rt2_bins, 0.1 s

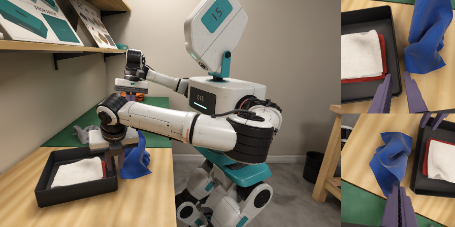R 441 -86 171, 15 9 -98, 99 -3 15, 2. L 524 98 83, -1 -47 -88, -100 2 0, 24. Base. Camera 570 669 443, -37 -88 -31, -92 39 2

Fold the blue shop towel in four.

0 128 128 128 128 128 128 252 122 127 130 133 128 133 196 128 128 128
